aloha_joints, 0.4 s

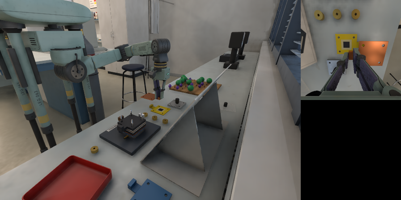R joints -94 97 78 114 79 98 68, 582 255 80, 0 0 -100, -100 1 0, 11. Torso joints 562. Base. Camera 953 -372 386, -52 75 -42, 82 57 -1
[-1.632, 1.685, 1.362, 1.995, 1.377, 1.707, 1.194, 0.10, 0.562, 0.000, 0.000, 0.000]

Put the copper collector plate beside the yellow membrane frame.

[-1.722, 1.611, 1.460, 1.958, 1.492, 1.658, 1.339, 0.00, 0.562, 0.000, 0.000, 0.000]
